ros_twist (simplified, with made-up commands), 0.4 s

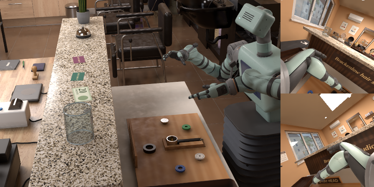R 400 -254 1095, 24 97 -9, 92 -19 35, 81, tips 13 -10 103, 18 89 104, 3 90 105. L 455 228 1158, 56 -75 -35, -78 -62 7, 61, tips 13 11 103, 13 -89 104, 5 -37 67. Camera 950 1541 1853, -18 -88 -45, -98 21 -3

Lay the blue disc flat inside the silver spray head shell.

right_twist: {linear: {x: 0.000, y: 0.000, z: 0.000}, angular: {x: 0.00, y: 0.00, z: 0.00}}
right_gripper: {position: 0.081}
right_thumb: {thumb_x: 0.000, thumb_y: 0.000, thumb_z: 0.000}
right_index: {index_x: 0.000, index_y: 0.000, index_z: 0.000}
right_middle: {middle_x: 0.000, middle_y: 0.000, middle_z: 0.000}
left_twist: {linear: {x: -0.003, y: -0.002, z: -0.005}, angular: {x: -0.12, y: 0.05, z: 0.00}}
left_gripper: {position: 0.061}
left_thumb: {thumb_x: 0.000, thumb_y: 0.000, thumb_z: 0.000}
left_index: {index_x: 0.000, index_y: 0.000, index_z: 0.000}
left_middle: {middle_x: -0.001, middle_y: -0.001, middle_z: -0.007}
